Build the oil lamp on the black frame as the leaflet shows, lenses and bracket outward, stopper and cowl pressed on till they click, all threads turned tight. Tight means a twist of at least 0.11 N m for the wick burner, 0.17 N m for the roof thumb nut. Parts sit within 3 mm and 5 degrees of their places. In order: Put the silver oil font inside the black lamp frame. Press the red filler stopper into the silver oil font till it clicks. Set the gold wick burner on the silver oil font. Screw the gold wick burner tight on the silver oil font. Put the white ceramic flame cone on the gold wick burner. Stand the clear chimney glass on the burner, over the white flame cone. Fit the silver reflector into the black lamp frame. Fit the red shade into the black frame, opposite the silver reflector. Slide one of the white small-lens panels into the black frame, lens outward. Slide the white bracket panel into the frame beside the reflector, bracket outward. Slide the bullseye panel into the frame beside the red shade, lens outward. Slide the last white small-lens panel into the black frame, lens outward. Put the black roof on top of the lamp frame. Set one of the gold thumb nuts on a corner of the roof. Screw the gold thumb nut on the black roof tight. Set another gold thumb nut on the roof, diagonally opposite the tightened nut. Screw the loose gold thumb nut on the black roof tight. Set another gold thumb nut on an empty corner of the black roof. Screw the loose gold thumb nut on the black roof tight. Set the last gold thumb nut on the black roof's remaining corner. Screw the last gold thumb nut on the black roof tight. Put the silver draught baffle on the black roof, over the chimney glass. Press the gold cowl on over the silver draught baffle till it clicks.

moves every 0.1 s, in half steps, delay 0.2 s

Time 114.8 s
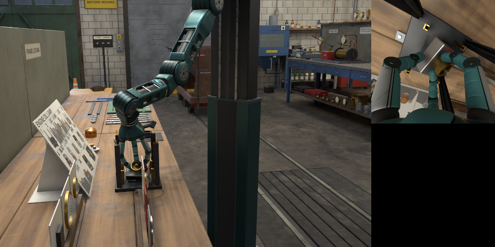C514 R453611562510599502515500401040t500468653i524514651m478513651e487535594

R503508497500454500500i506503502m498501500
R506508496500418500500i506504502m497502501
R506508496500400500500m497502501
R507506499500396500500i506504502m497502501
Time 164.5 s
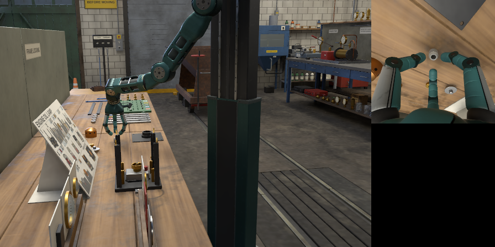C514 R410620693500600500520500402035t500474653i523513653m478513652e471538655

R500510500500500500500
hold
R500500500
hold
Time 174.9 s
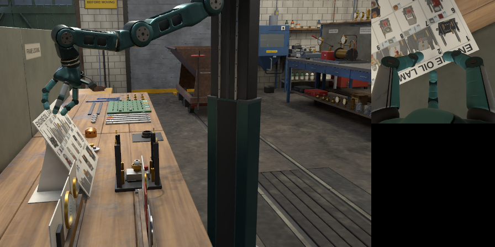C514 R387559555460589477432454443044t500470652i527515652m474515652e453499594

R484486537472580479500
R489488539474580475500
R493486541479580473500
R496488544483580470500
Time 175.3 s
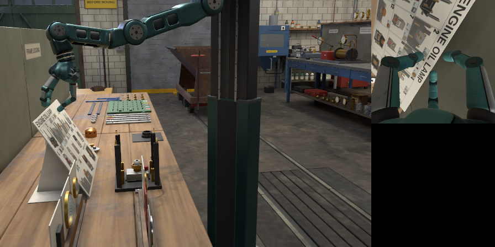C514 R383556562461591483408461503044t500470652i527515652m474515652e448498602

R496486549486580468500
R495486550488580468500
R490486552491580472500
R483488554492582474500
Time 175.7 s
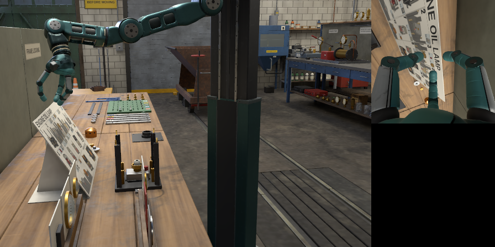C514 R382553573476597493422485561044t500470652i527515652m474515652e444496610

R464486556490584483500
R450488559489586491500
R445488565488586497500
R443488573488588501500
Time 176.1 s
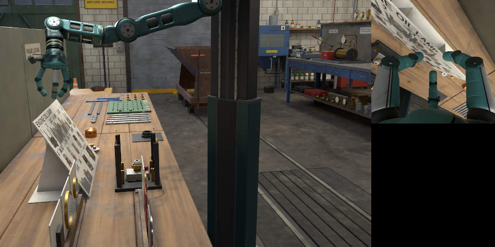C514 R375551585488599497473499596044t500470652i527515652m474515652e441496619

R446486583488588501500
R449486591488586501500
R454488598487586501500
R460488605487586501500
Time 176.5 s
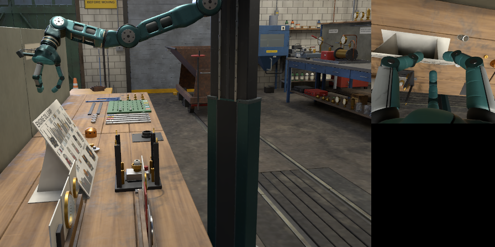C514 R361547605486599497546509588044t500470652i527515652m474515652e441503629

R466488612488586501500
R470488611488584501500
R476490603488576501500
R482490584491562500500
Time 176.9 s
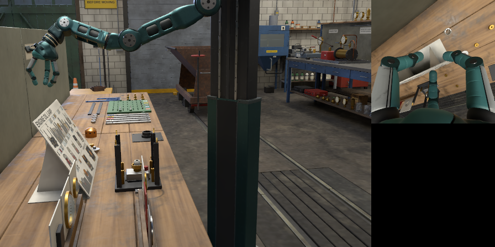C514 R353545627484599496586516548044t500470652i527515652m474515652e442506638

R491494549496536500500
R497498516
R500500500500502500500
hold
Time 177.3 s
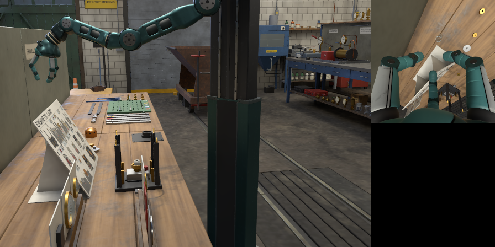C514 R351544639483598496596518520044t500470652i527515652m474515652e442505642

R501500498
hold
R500506500
R501516498e501516498
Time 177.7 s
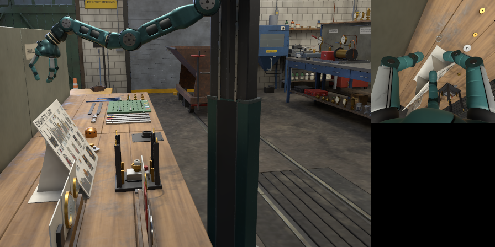C514 R351544638483598496596518520044t500470652i527515652m474515652e442505642

R501526498e500530500
R501536498e500540500
R500544500e500542500
R500550500e502542501
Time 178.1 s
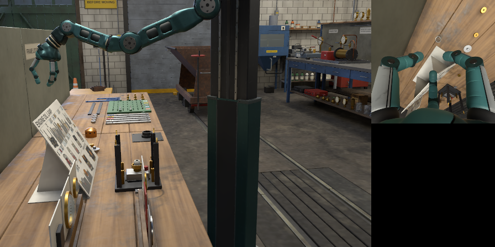C514 R351551638483598496596518520044t500470652i527515652m474515652e442511642

R500546500e500540500
R500540500e500540500
R500540500e500542500
R500544500e500544500
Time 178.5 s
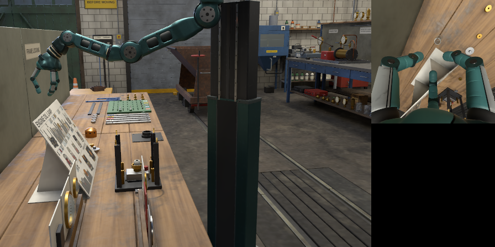C514 R351561638483598496596518520044t500470652i527515652m474515652e442520642

R500544500e500544500
R500544500e500544500
R500542500e500544500
R500544500e500544500
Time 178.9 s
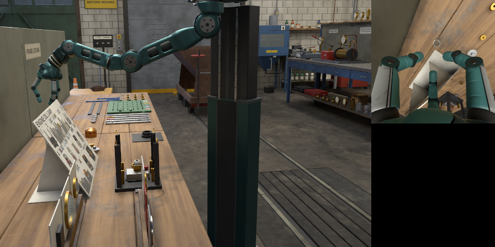C514 R351569638483598496596518520044t500470652i527515652m474515652e442529642

R501544498e500544500
R501540498e500542500
R502540501e500542500
R502540501e500542500
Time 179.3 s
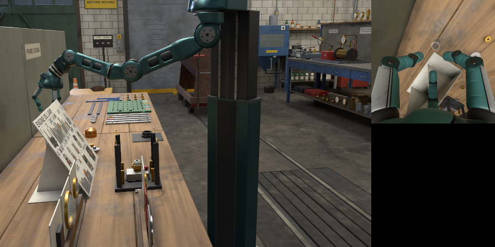C514 R351579638483598496596518520044t500470652i527515652m474515652e442539642

R500540500e500540500
R500540500e500540500
R500538500e500540500
R500534500e498538499
